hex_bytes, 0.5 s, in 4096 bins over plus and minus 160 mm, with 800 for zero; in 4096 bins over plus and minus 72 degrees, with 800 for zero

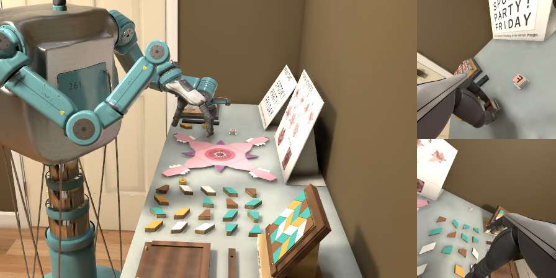R -34 476 1243, 0 100 0, 86 0 -52, 96, tips 15 -12 123, 21 106 124, 4 106 125. L 28 703 1841, 0 100 0, -6 0 -100, 9, tips 15 -30 124, 15 -63 125, 7 -44 67. Base. Camera 733, 1 38 93, 100 -3 0

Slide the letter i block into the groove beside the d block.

80080080080080080000080080080080080080080080080066F52059F8018047F2FFF8008008008008008008017F27D8800800800
